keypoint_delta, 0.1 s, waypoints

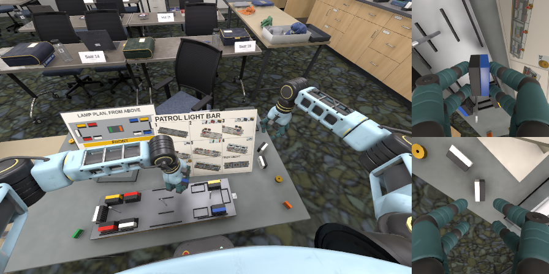R 295 532 439, -1 100 -1, -72 0 69, 33, tips 19 -24 131, 19 25 131, -19 25 131, -19 -25 131. L -95 567 219, 10 100 0, 26 -3 97, 20, tips 19 16 131, 19 -20 131, -19 -18 131, -19 18 131. Base. Camera 1532, 0 79 61, 100 0 0

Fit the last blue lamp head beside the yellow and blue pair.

R500578499499500505505500499t500501500i500499500m500500500r500501500 L556539503496499490521497517t500487495i500520492m500519492r500482493 B500500500
